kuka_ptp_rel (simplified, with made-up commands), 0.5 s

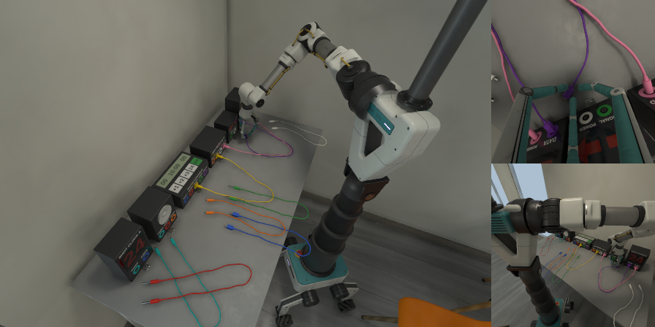R joints 54 94 -101 107 71 -47 27, 286 -626 35, -1 -6 -100, 100 -8 0, 24, tips 0 -19 200, 16 9 199, -16 9 199. Torso joints 479. Base. Camera 576 498 1029, -18 -66 -73, -98 22 4

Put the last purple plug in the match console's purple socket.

PTP_REL {A1 -1.37, A2 -2.05, A3 -0.83, A4 -2.35, A5 -0.17, A6 2.56, A7 -1.03}
GRIP(24.2)
